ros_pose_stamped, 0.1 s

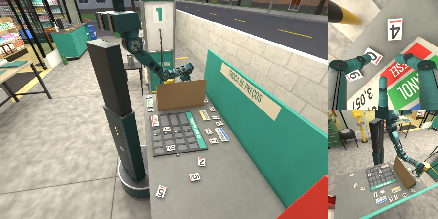R 584 -85 82, 3 -5 -100, -42 -91 3, 58, tips 0 -37 153, 32 19 152, -32 19 152. Base. Camera -539 -822 819, 59 54 -60, 66 -75 -2
pose: {position: {x: 0.5838, y: -0.0853, z: 0.0817}, orientation: {x: 0.976, y: -0.216, z: 0.022, w: 0.022}}
gripper: {position: 0.0580}
thumb: {thumb_x: 0.0000, thumb_y: -0.0373, thumb_z: 0.1527}
index: {index_x: 0.0323, index_y: 0.0186, index_z: 0.1522}
middle: {middle_x: -0.0323, middle_y: 0.0186, middle_z: 0.1525}
base: {forward: 0.0000, left: 0.0000, turn_left: 0.000}

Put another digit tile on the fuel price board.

pose: {position: {x: 0.5796, y: -0.0663, z: 0.0576}, orientation: {x: 0.972, y: -0.233, z: 0.010, w: 0.008}}
gripper: {position: 0.0581}
thumb: {thumb_x: 0.0000, thumb_y: -0.0372, thumb_z: 0.1531}
index: {index_x: 0.0324, index_y: 0.0186, index_z: 0.1521}
middle: {middle_x: -0.0315, middle_y: 0.0179, middle_z: 0.1530}
